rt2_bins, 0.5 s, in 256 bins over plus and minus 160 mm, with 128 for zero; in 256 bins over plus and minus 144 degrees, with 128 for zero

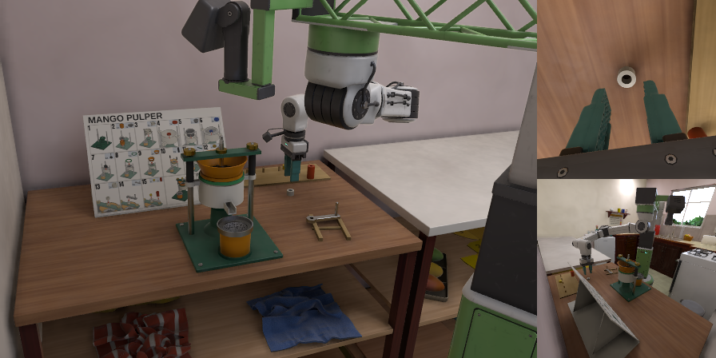R 664 -346 71, 0 1 -100, 86 -52 0, 37. Base. Camera -175 910 703, 55 -74 -40, -79 -61 4

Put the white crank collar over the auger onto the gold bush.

0 128 128 115 128 128 128 156 128 128 128
